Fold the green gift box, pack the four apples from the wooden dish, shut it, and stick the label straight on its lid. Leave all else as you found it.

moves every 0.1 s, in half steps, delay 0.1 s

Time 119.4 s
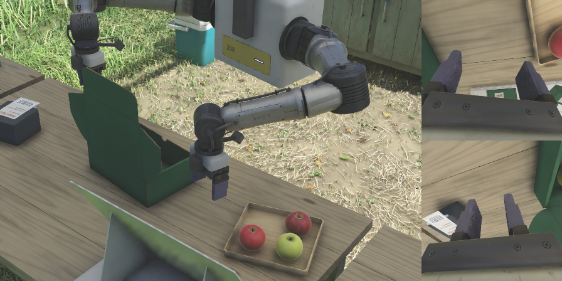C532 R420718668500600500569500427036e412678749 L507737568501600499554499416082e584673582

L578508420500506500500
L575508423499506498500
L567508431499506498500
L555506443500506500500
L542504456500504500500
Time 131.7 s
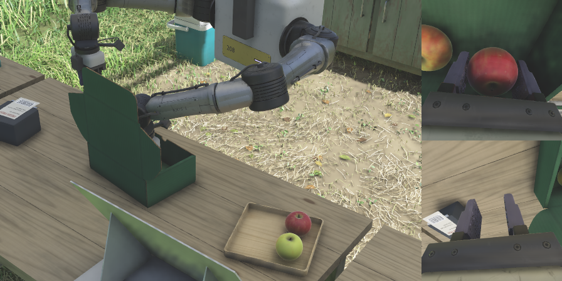C532 R420718669500600500569500427036e412678749 L462751605500600500569500428062e538679593

L500524500500500500514
L500512500
hold
hold
hold
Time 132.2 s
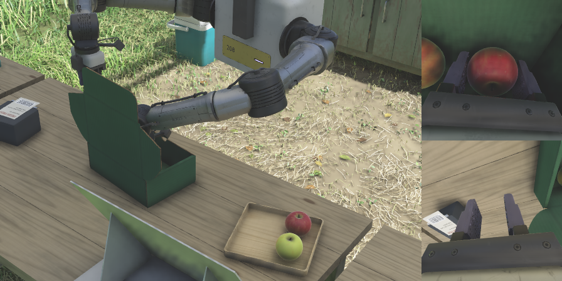C532 R420718668500600500569500427036e412678749 L462757606500600500569500428067e537682593

hold
L500494500
L500464500
L504428500500500500506
L513402494e526444495
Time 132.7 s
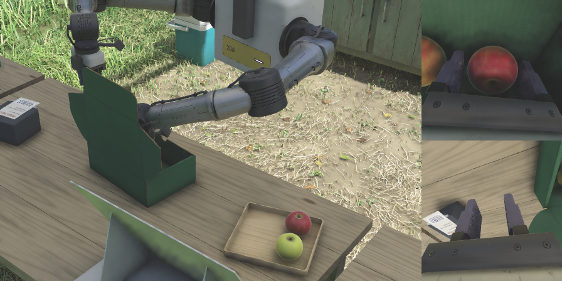C532 R420718669500600500569500427036e412678749 L462755606500600500569500428076e537681593

L528400485e540442490
L556426468e563456479
L579458452e583476470
L595484443e599488467
L599496443e601498471
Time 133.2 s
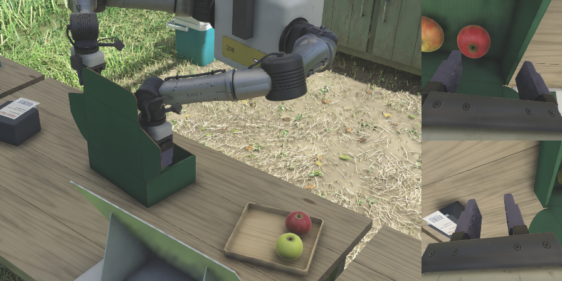C532 R420718668500600500569500427036e412678749 L472735600500600500569500428082e551670589

L603506446e605502475
L602508448
L603506450
L603510452
L603508452
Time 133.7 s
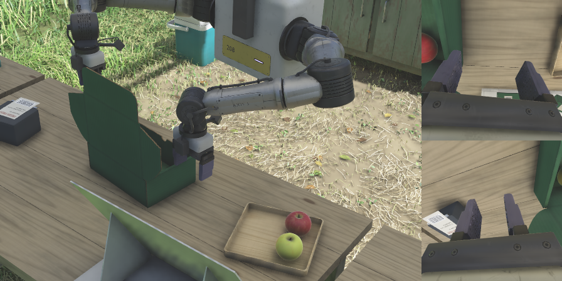C532 R420718668500600500569500427036e412678749 L498735586500600500569500428082e578671583

L603508452e604516505
L603508452e604516511
L605508451e600520515
L605508451e595524520
L603508452e591526524
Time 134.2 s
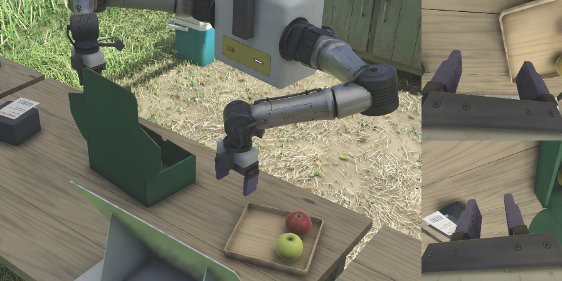C532 R420718668500600500569500427036e412678749 L525737573500600500569500428082e604676584

L603508452e586526528
L602508453
L591508458
L576506465
L555504472
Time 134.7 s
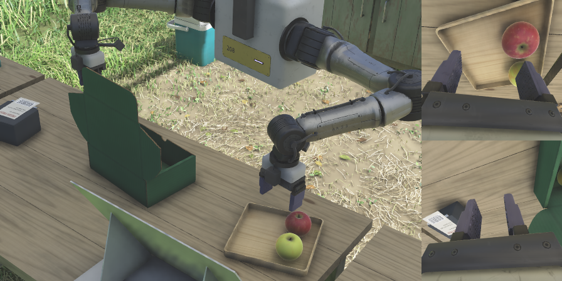C532 R420718668500600500569500427036e412678749 L551739561500600500569500428082e626683591

L537504481
L520502491
hold
hold
hold
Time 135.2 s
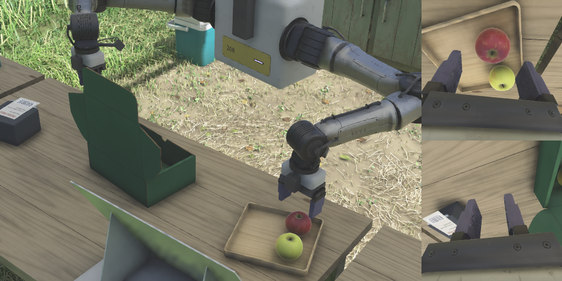C532 R420718668500600500569500427036e412678749 L559740557500600500569500428082e632686594

L500520500
L500542500
L500562500
L499566498500500500496
L501558497
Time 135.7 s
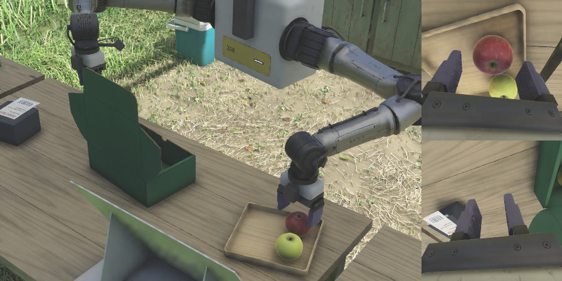C532 R420718668500600500569500427036e412678749 L559749557500600500569500428082e631687594

L501540497
L500520500
hold
L500500500500500500496
hold
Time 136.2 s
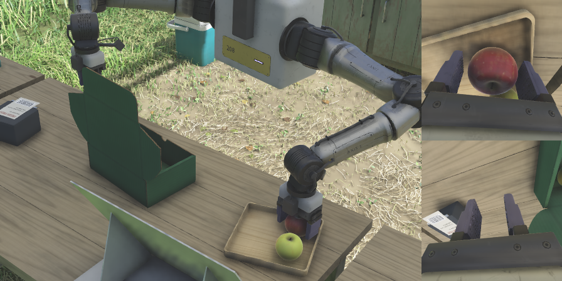C532 R420718668500600500569500427036e412678749 L559756557500600500569500428074e629688593

L500500500500500500496
hold
L500500500500500500496
hold
L500500500500500500496
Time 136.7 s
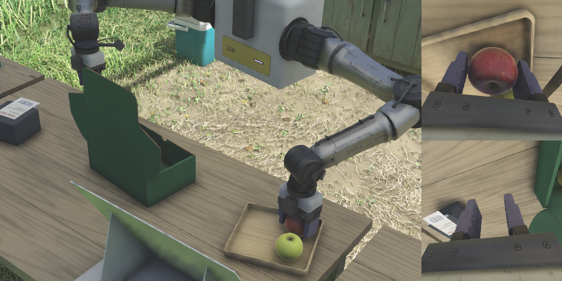C532 R420718668500600500569500427036e412678749 L559756557500600500569500428066e629688593

hold
L500500500500500500496
hold
L500500500500500500496
L500500500500500500505
hold
L500496500
L500478500
L500452500
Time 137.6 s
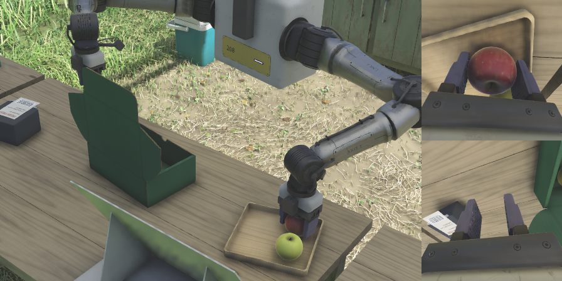C532 R420718668500600500569500427036e412678749 L559756557500600500569500428061e629688593

L498422501
L491404504
L471404518
L449418533
L426448545
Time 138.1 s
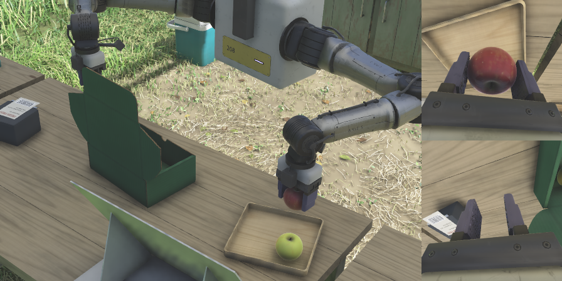C532 R420718668500600500569500427036e412678749 L556735559500600500569500428061e631686594

L414474553
L406494559e436470472
L404498560e430470473
L406500559e422472474
L406500559e417478477
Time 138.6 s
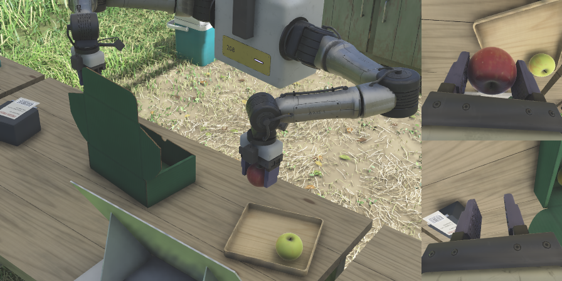C532 R420718668500600500569500427036e412678749 L533730573500600500569499428061e616678587

L406500559e412474481
L406500559
L408498558
L408500558
L409500560e401482500
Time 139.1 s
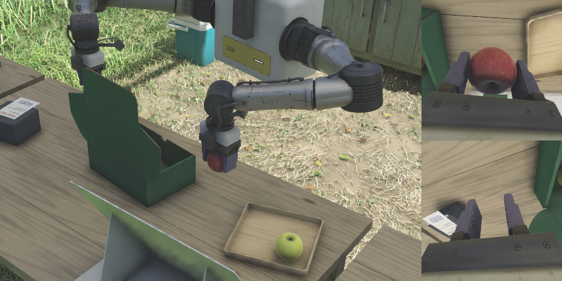C532 R420718668500600500569500427036e412678749 L509730589501600500569499428061e592673583

L408500563e397482506
L410500564e401486511
L413502569e403494514
L417502574e404492520
L421502576e408492525
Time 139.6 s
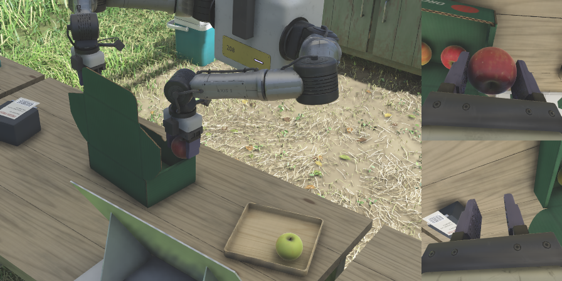C532 R420718668500600500569500427036e412678749 L486731605501600500569500428061e566669584

L423504577e408496530
L422504578e408502534
L422504580e408500540
L426504578e413500545
L436502567
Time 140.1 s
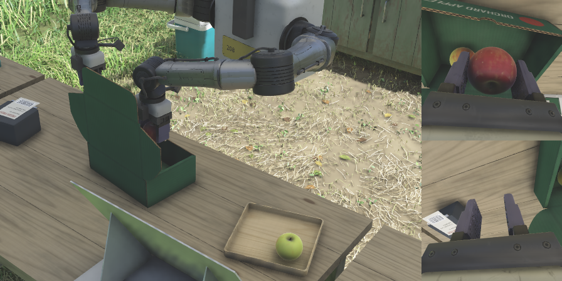C532 R420718668500600500569500427036e412678749 L466732626501600500569499428061e542669593

L451502551
L473502528
hold
hold
hold
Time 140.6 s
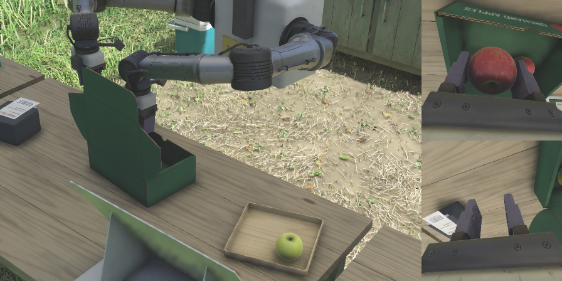C532 R420718668500600500569500427036e412678749 L458732635500600500569500428061e530669600

L500498500
hold
L500514500500500500490
L500544500
L500572500
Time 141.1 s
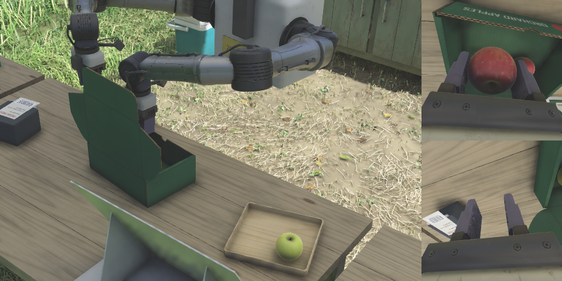C532 R420718668500600500569500427036e412678749 L458734635500600500569500428061e530670600

L498586501e486540502
L498582501
L498568501
L500548500
L500530500
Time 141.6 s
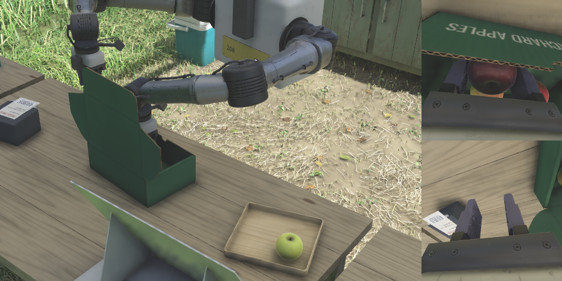C532 R420718668500600500569500427036e412678749 L458754635500600500569500428061e527680600

L500516500500500500515
hold
hold
hold
hold
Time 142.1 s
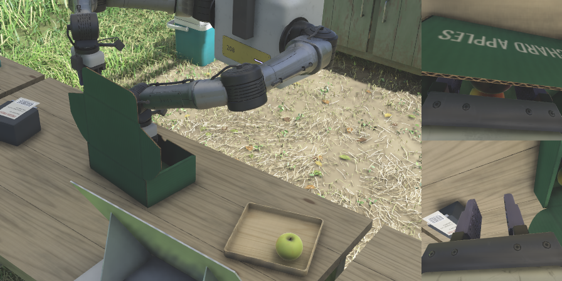C532 R420718668500600500569500427036e412678749 L458757635500600500569500428076e526683600

hold
L502480499
L503446501
L506414495500500500506
L517398483e533440487
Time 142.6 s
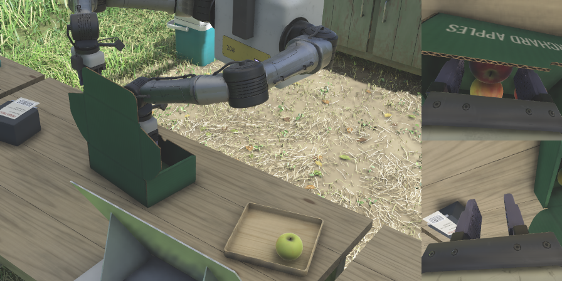C532 R420718669500600500569500427036e412678749 L458750635500600500569500428076e527680600

L538412463500500500500e553444476
L560444439e575460463
L577476423
L580492416
L579498415
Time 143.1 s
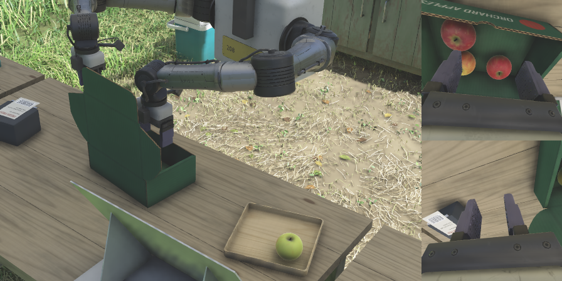C532 R420718668500600500569500427036e412678749 L471734622500600500569500428082e542669592

L579502415
L581502414e599504472
L581502414e598502479
L579504415e596506484
L579506415e593514488
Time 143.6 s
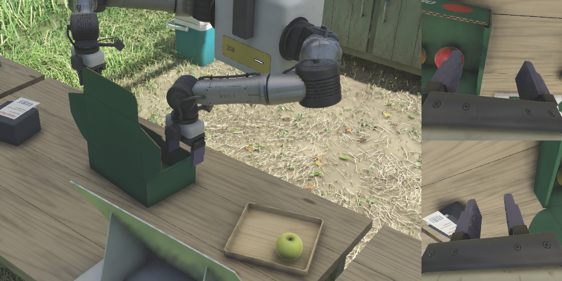C532 R420718668500600500569500427036e412678749 L492734599500600500569500428082e568671584

L579506415e593516492
L579506415e587514497
L581508414e582516502
L581506414e579516505
L579506415e574516508
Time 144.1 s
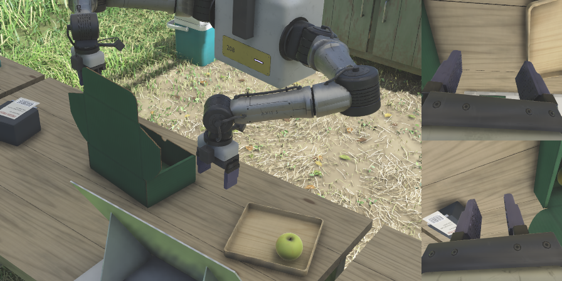C532 R420718668500600500569500427036e412678749 L513736577500600500569500428082e591675582

L579506415e569514510
L579506415e558512511
L580508416
L580506416
L579506415
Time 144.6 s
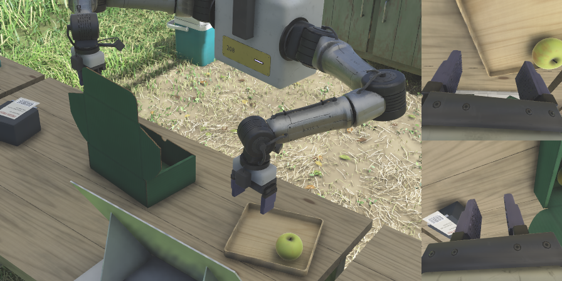C532 R420718668500600500569500427036e412678749 L533737556500600500569500428082e607679584

L575506419
L566506429
L552504445
L535504462e509496505
L521502479
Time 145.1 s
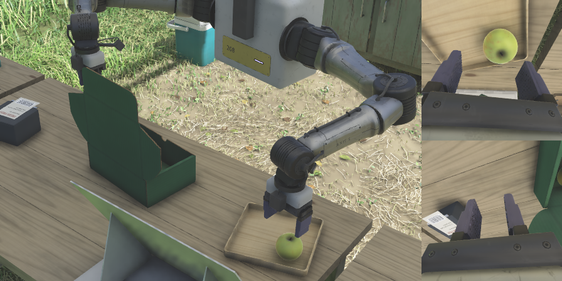C532 R420718668500600500569500427036e412678749 L550739538500600501569500428082e614682586

L509500491
hold
hold
hold
L497522499
L497544499
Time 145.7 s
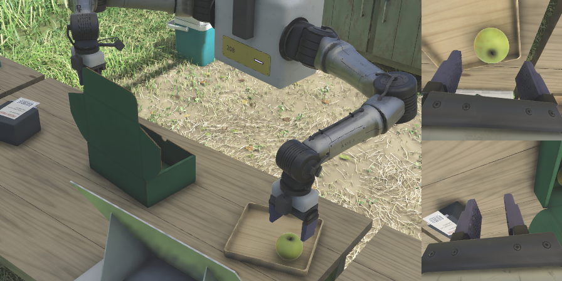C532 R420718668500600500569500427036e412678749 L552739536500600500569500428082e615682587

L500564500
L500568500500500500496
L500558500
L498542501
L500520500
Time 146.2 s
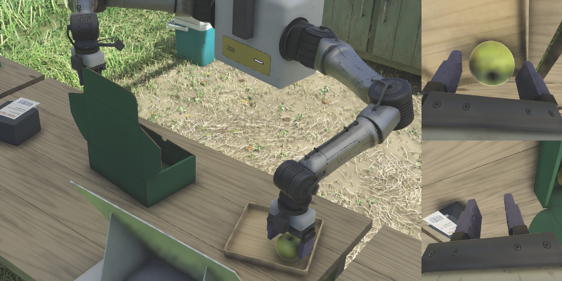C532 R420718668500600500569500427036e412678749 L552753536501600500569500428081e613686585

L500508500498500501496
hold
L500500500500500500496
hold
L500498500500500500496
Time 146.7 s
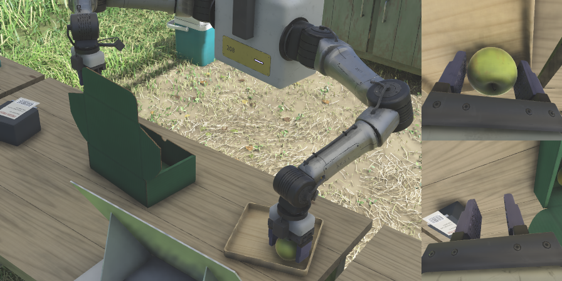C532 R420718668500600500569500427036e412678749 L552756536500600500569500428070e612687585

hold
L500500500500500500496
hold
L500500500500500500496
hold
L500500500500500500496
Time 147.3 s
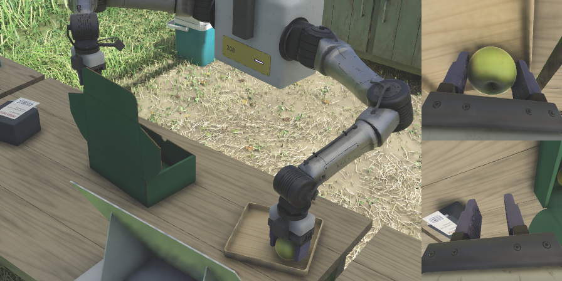C532 R420718668500600500569500427036e412678749 L552756536500600500569500428063e612687585

hold
L500500500500500500505
hold
L500488500
L500466500
L498434501
L495406504e511470506
L482398517
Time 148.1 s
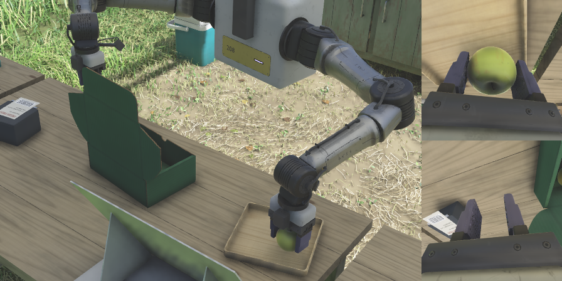C532 R420718669500600500569500427036e412678749 L551747536500600500569500428062e614685586

L461410540
L440438561
L427468576
L422490583e467486491
L421498585e460484490
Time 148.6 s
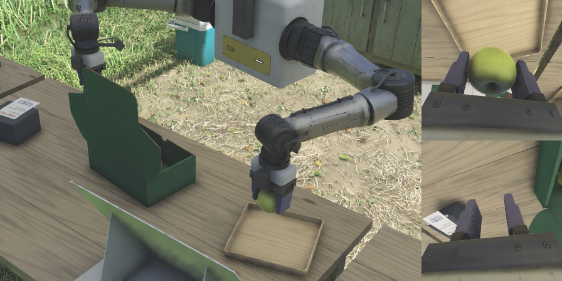C532 R420718668500600500569500427036e412678749 L539730549500600499569499428062e613679586

L420500584e456484490
L420500584e447482489
L419500586e440482490
L421500585e434484491
L420500584e430486493
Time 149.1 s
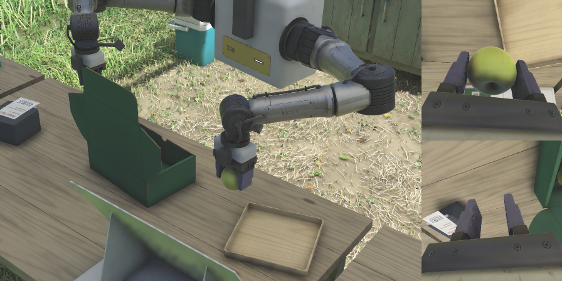C532 R420718668500600500569500427036e412678749 L518730571500600499569499428062e600675583

L420500584e425484495
L420500584e418484498
L420498584e413484503
L420500584e409488507
L421502585e408488512
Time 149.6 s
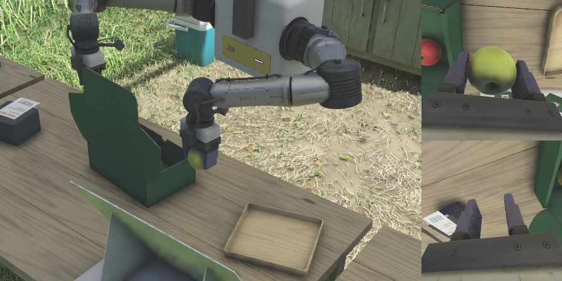C532 R420718668500600500569500427036e412678749 L498730593500600499569499428062e580671583

L421504585e406488517
L420506584e406492521
L427506576e412500523
L439506564e427500523
L459504541e451498518
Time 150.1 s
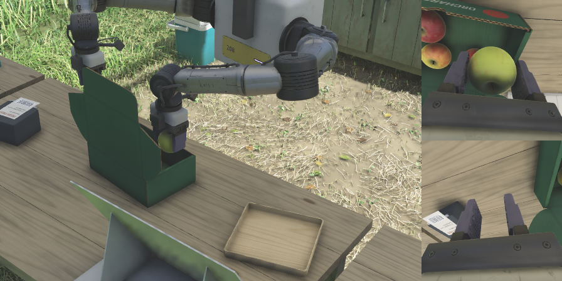C532 R420718668500600500569500427036e412678749 L478732614500600499569499428062e555669587

L481502520
hold
hold
hold
hold
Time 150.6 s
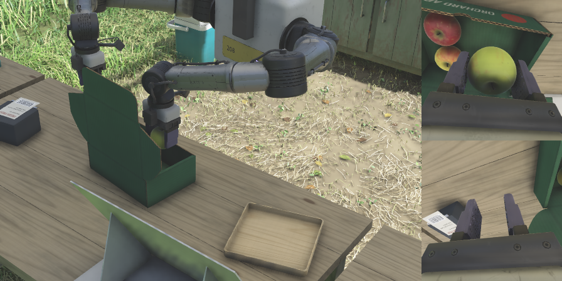C532 R420718668500600500569500427036e412678749 L474732618500600500569500428062e549668590

L500530500500500500490
L502560499
L502582499
L500584500
L498574501e487536500
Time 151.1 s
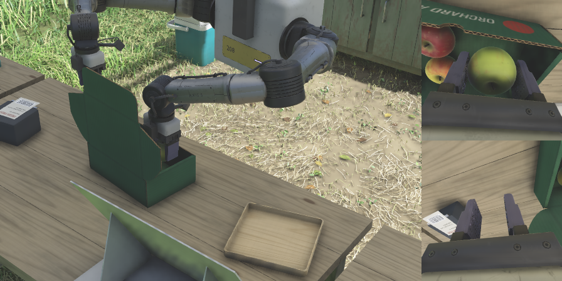C532 R420718668500600500569500427036e412678749 L474744618500600500569500428062e547674589

L500558500e489528501
L500538500e494516501
L500524500500500500516
L500510500
hold
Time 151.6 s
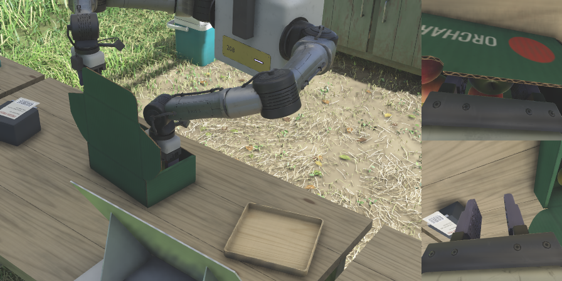C532 R420718668500600500569500427036e412678749 L474756618500600500569500428060e545681589

hold
hold
hold
R499496498 L500496500501500502500
R502476490 L498478501499510507500
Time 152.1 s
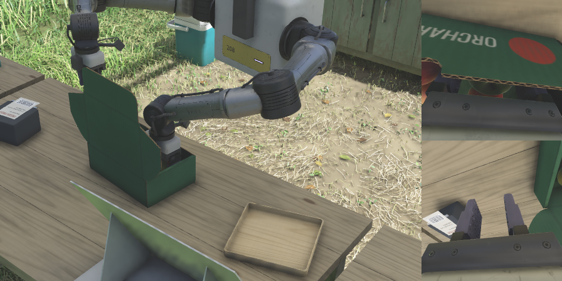C532 R420718668500600500569500427036e412678749 L474756618500600500569500428076e545681589

R503452479 L498456501497522512500
R505426467 L497440499497530517500
R506410460 L499434498496534520500
R505402458 L502436495497534521500
R504402456e525444449 L504438489497534521460e549474491
